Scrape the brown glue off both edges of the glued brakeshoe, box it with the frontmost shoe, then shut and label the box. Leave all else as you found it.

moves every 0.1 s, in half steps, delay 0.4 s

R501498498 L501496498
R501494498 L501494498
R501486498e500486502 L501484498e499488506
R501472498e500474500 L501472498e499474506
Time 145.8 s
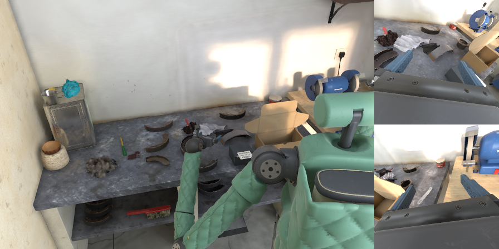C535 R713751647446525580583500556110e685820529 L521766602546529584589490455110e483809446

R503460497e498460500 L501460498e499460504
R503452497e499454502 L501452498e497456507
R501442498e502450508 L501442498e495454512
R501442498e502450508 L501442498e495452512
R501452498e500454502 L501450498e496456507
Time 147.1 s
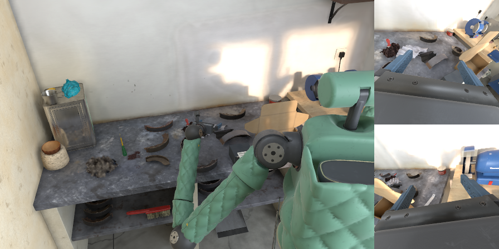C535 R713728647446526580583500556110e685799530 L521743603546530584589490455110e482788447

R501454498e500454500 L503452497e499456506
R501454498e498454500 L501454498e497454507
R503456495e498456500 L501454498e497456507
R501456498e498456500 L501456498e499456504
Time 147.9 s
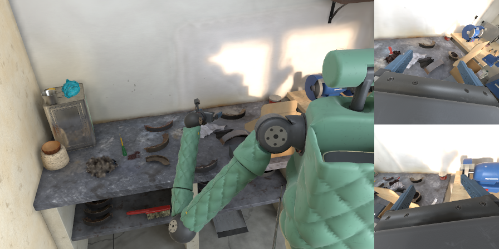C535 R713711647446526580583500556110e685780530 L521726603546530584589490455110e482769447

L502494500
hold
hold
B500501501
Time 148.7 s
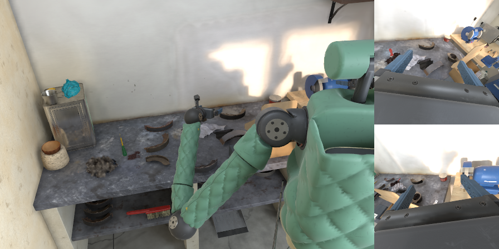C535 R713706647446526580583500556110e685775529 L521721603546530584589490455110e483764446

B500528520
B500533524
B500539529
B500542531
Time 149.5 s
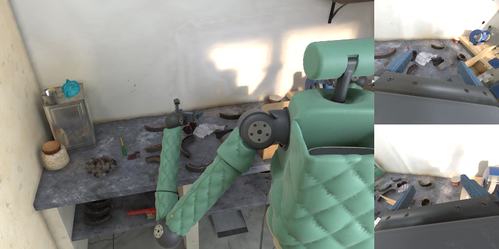C535 R678706656439526575578500563110e660775536 L490721595538530588592490463110e466764435

B499556541
B500556540
B499557541
B499557541
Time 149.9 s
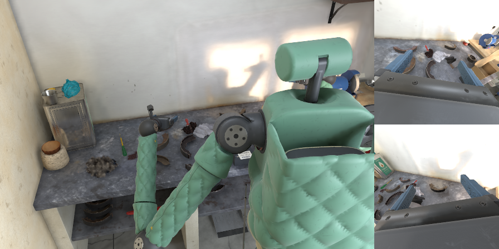C535 R642706662433526570572500569110e631775541 L460721585530530591595490472110e448764421

B499554540
R505496497 B500552539
B500548536
B499546534
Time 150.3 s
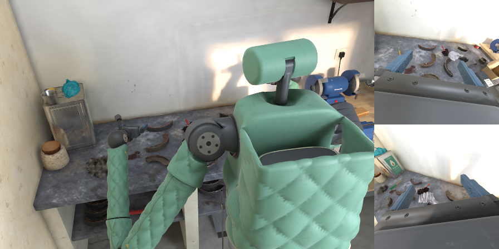C535 R594706665425525561563500577110e596775544 L422721567519530594598490483110e429764403

B499542530
B500537527
B500531523
B500527520
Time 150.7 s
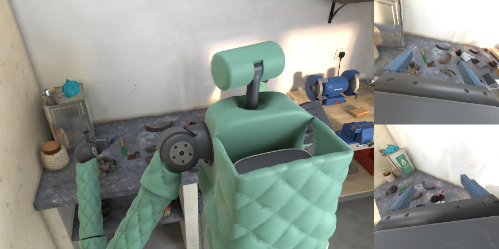C535 R542706662418526551553500585110e564775543 L384721543507530595599490495110e413764384

B500521515
B500514510
B500508506
hold
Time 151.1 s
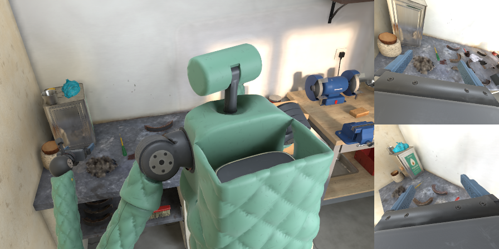C535 R509706656414526545546500589110e542775539 L362721525500529596599490503110e403764370

hold
hold
hold
hold
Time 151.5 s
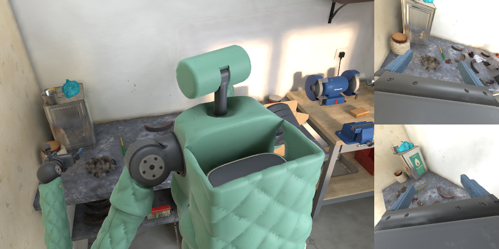C535 R496706653413526542543500590110e532775538 L353721517497530595599490506110e399764363

hold
hold
hold
hold
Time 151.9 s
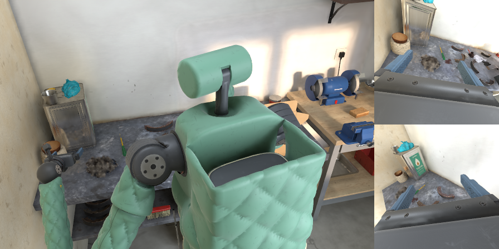C535 R496706653413525542543500590110e532775537 L353720518497530595599490507110e399764363

hold
R500496502502500500500
R497496505505500497500
R495496512509502494500
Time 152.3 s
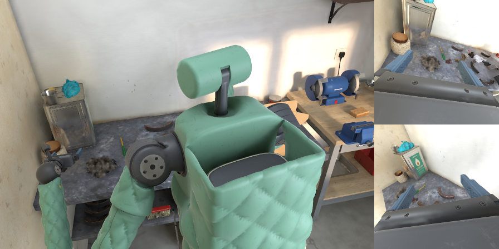C535 R496706653413526542543500590110e532775537 L353721517497530595599490507110e399764363

R492496518513502493500
R488494526518504490500
R483494531521504487500
R480494536527504483500
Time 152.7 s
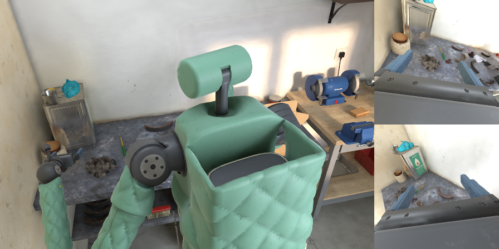C535 R495706654413526542543498590110e532775538 L353721517497530595599490507110e400764363

R477494540530504480500
R476492547536506477500
R473492550539506472500e510488524
R471494552542504469500e512488526
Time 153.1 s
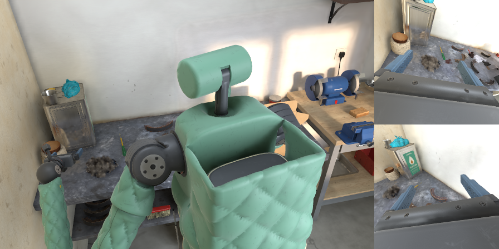C535 R492705659416527547545485588110e534774540 L353721517497530595599490507110e400764363

R467492553545504465500e515486529
R466492555550506461500e520486530
R466492555553506456500e521486530
R466494555556504452500e524484531
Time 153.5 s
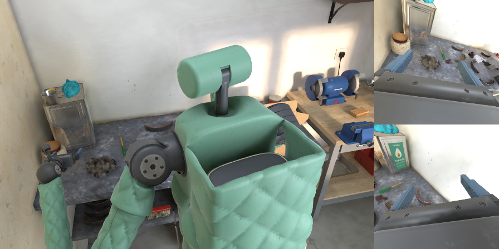C535 R487704669422528557543457579110e537773544 L353721518497530595599490507110e400764363

R464490556561504446500e527482535
R463492552565502443500e527482535
R462494548568502439500e529480534
R460494547571502434500e529478536
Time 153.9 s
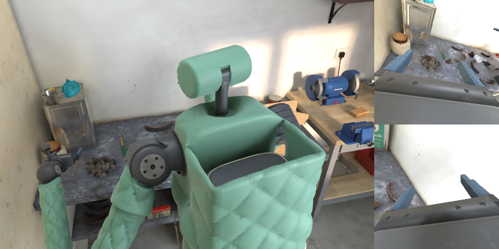C535 R480704679431527567530427561110e542770550 L353721518497530595599490507110e400764363

R460494540570502432500e529476536
R456498533573502427500e531476536
R455500527575500425500e531474536
R456506521576500422500e533474535
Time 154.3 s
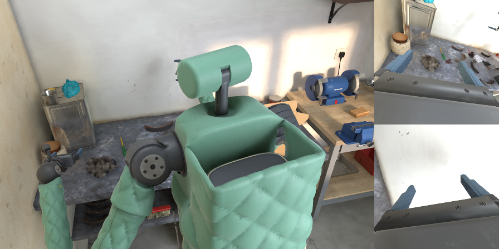C535 R470703692443518580490402514110e548767557 L353721518497530595599490507110e400764363

R454514513579498417500e535472535
R452522505581496415500e535470535
R452530499581496417500e535470535
R453536493583494418500e533468535
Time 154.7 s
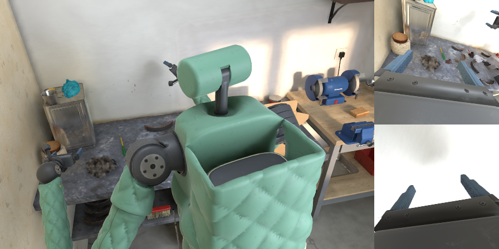C535 R460703700449501586442425467110e555762564 L353721518497530595599490507110e400764363

R444528482590490419500e526462539
R438516474593488422500
R436514464595486426500
R438522457596482428500
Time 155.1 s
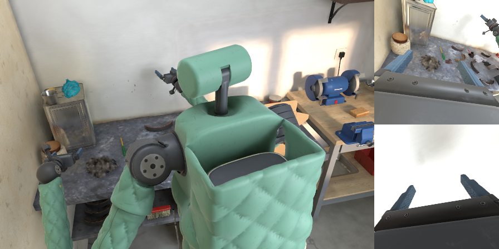C535 R450708702443485581419498442110e564757571 L353721518497530595599490507110e400764363

R446536453596480428500e508446543
R453548451595476432500e506444542
R457554449594472437500e497444540
R465562449591468441500
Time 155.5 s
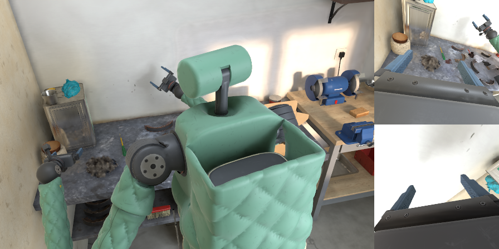C535 R437713697425474561444574463110e569750578 L353721518497530595599490507110e400764363

R476568450586464445500
R489576455582462446500
R508578465574462449500
R523580474569460453500
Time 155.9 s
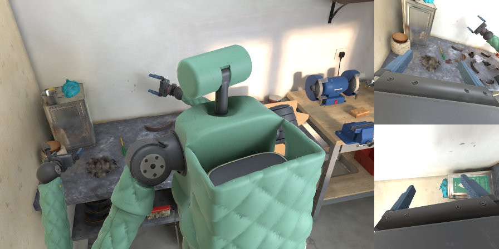C535 R426724687406484531490597520110e572740586 L353721517497530595599490507110e400764363

R535578481564458456500
R544574487556458460500
R554570493550460461500
R562564500543462463500
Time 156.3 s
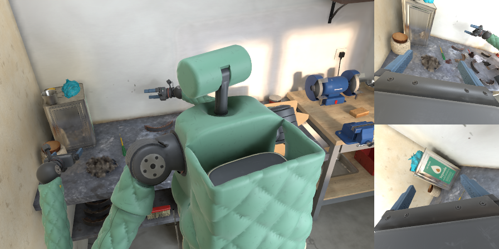C535 R423740678401512504511568573110e572731592 L353721518497530595599490507110e400764363

R564558503537464466500
R565548505532466470500
R563540506528468473500
R560532508523472474500e479480507
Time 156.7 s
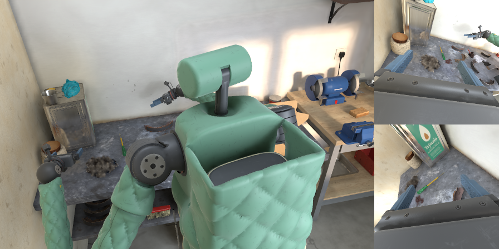C535 R430755676409539488502534594110e573722596 L353721518497530595599490507110e400764363

R553528508517476477500
R545518508514480482500
R536512506511486487500
R530510503508490490500
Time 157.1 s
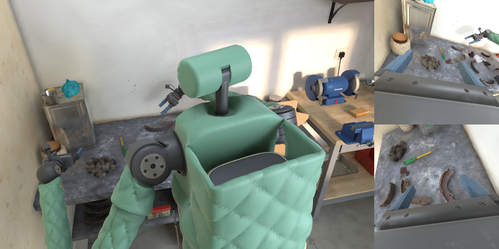C535 R444768677426564480480508598110e574715599 L353721518497530595599490507110e400764363

R519504502504494493500
R510498500
hold
R504496499
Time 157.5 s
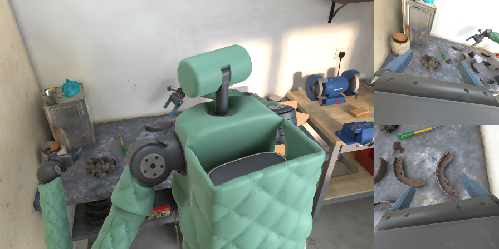C535 R453773679439576477466501594110e574712600 L353721518497530595599490507110e400764363

hold
hold
hold
hold
R503494495
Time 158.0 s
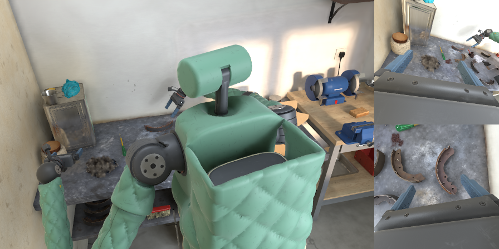C535 R456774680442578477464500593110e574711601 L353721517497530595599490507110e400764363

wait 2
R501500498500500500482
R494514493
R485532489500498500461
R478544485
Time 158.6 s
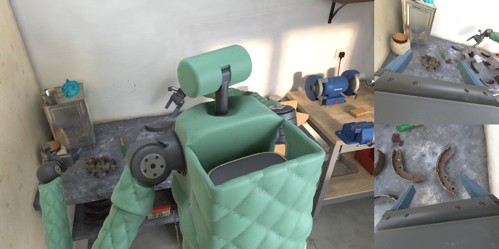C535 R456774679442578477464500593110e575711601 L353721517497530595599490507110e400764363

R474548486500498502461
R475550483
R476548485500500500483
R476546485500500500500
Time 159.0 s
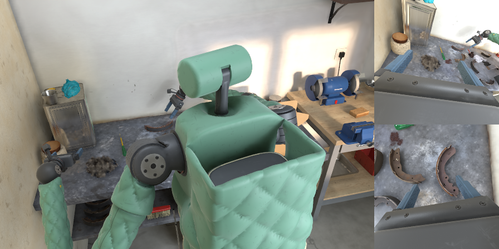C535 R454777678442578477463500593089e572713600 L353721517497530595599490507110e400764363

R478544487500500500496
R483542488
R487534491
R490530492
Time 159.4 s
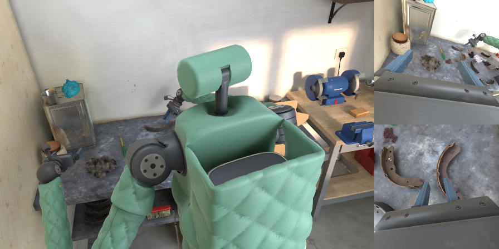C535 R447789675442578476462500593034e565718598 L353721518497530595599490507110e400764363

R490526494
R495514495
R499502496
hold
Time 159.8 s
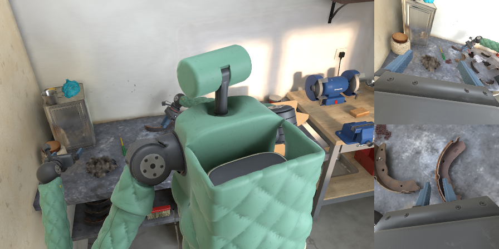C535 R444798673442578476462500592030e558721596 L353721518497530595599490507110e400764363

hold
R503500497500500500470
hold
hold
hold
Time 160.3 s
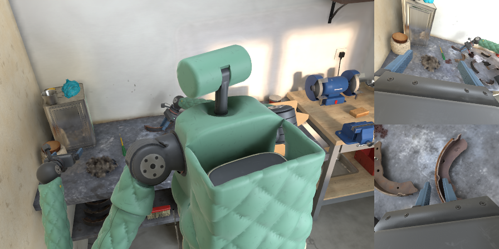C535 R442801673442578476462500593030e555723595 L353721517497530595599490507110e400764363

hold
hold
hold
hold
R503470497 L524490521499510496481
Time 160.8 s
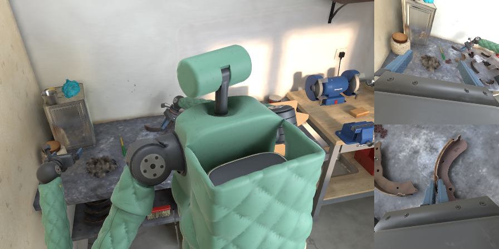C535 R442801673442578476462500593008e555723595 L353721518497530595599490507110e400764363

R503436497 L548484546496520493460
R504398499502498500500 L568476568494528491460
R509382494504496499500 L580472576493532489460
R519382485510488498500 L584470579493534487464
R529390475514480497500 L586470578493534487471
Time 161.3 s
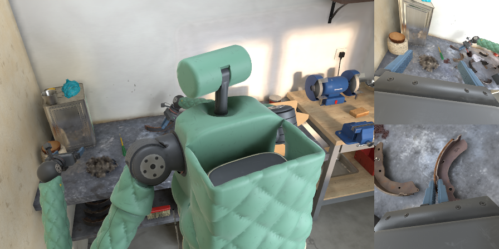C535 R443798673442578476462501593008e556722595 L355720521501530595599488502109e398763364

R539404466519474493500 L587470580491534490500
R543420463522470491500 L587472580489532490500
R543434463523470492500 L584472577490530492500
R539436466523470494500 L582474575488530495500e411438608
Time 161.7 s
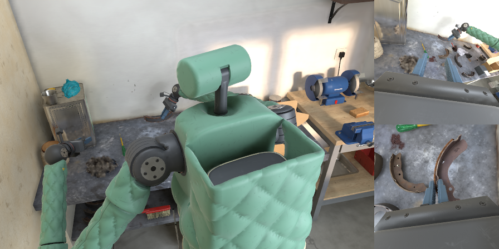C535 R444777671445580477457497590008e567714600 L371715537525534591596480481033e381758375

R538442468521472495500 L576476568488526495500e420436605
R536442469522474497500 L571476563488524495500e447460615
R536446469520476499500 L570480559489522496500e477494629
R534442469522474499500 L572478561487522499500e490502638
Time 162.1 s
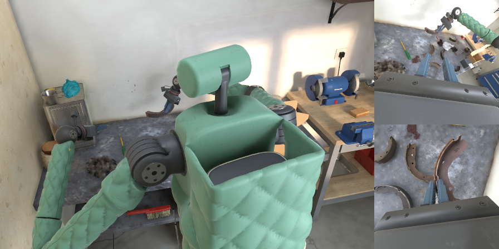C535 R451763665454586479441488580008e581704603 L386711552544537582589473464031e363750396

R536442469523472501500 L577478564485522499500e498504648
R537442466523472503500 L578478570484522502500e506500655
R539438466524472505500 L583478573484524502500
R537436465524470505500 L585476572482524504500
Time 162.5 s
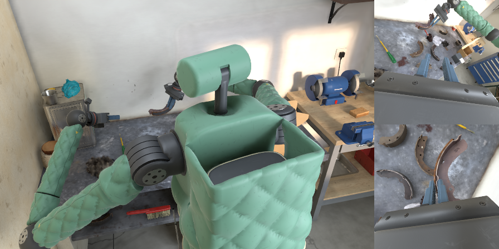C535 R459751658461591486425478563008e591697604 L403707568561543567580465450031e351741417

R539434464524470507500 L585478572481522507500
R538434462525470509500 L585478572481520509500
R537436465523470511500 L585482570481518509500
R534436463524470513500 L584482568482518510500e550468649
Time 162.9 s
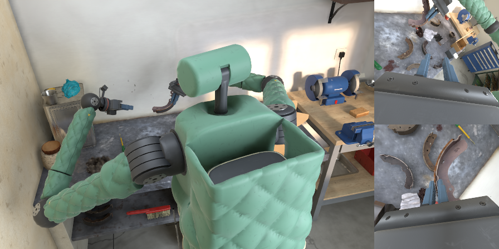C535 R466740651462592494415468542008e603691604 L418703583570550551571459442031e352741446

R534438463522470513500 L582482569480518513500e557462645
R536438463522470515500 L583482571480518513500
R534436463521470518500 L582482569479516515500
R532438462519470518500 L582484567479514517500
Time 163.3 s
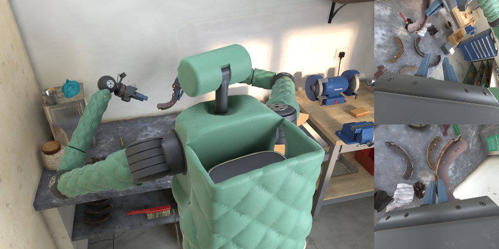C535 R474727644457590501411457515008e615686601 L436699598573560532564455438031e357735477

R530440462516470517500 L577482564482512519500
R525450467514476515500 L562486551485510516500
R516460474511482512500 L544488537490508511500
R506476484 L520494516495504505500
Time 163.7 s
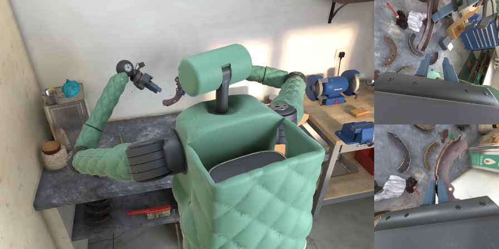C535 R481715637447585504416447488008e628684596 L453696614569571513561452437031e368725505

L503496503
R495494495500500502500
hold
hold
